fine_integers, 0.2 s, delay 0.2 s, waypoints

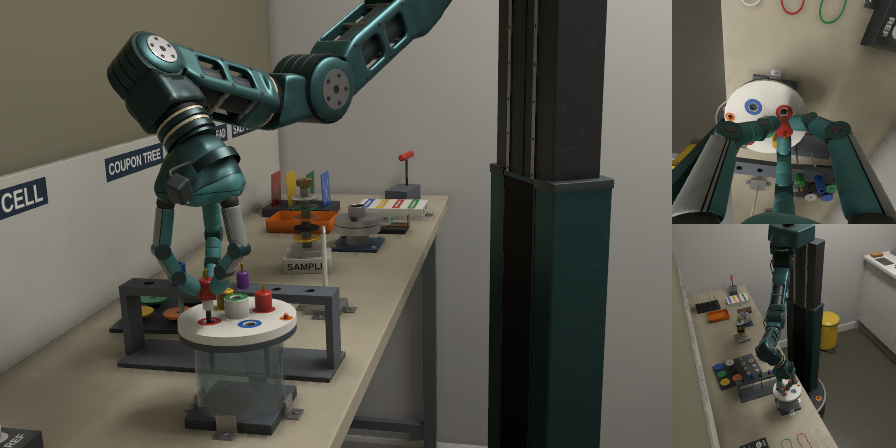R 498 362 169, 1 0 -100, 68 -74 0, 13, tips 0 -14 151, 14 8 151, -13 8 151. Base. Camera 556 1210 423, -23 -95 -23, -97 25 -3
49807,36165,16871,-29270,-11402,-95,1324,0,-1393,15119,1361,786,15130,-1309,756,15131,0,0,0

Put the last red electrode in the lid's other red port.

49812,36178,15658,-28459,-13290,-93,0,0,521,14035,-1316,-701,13241,1371,-733,13247,50,0,-6
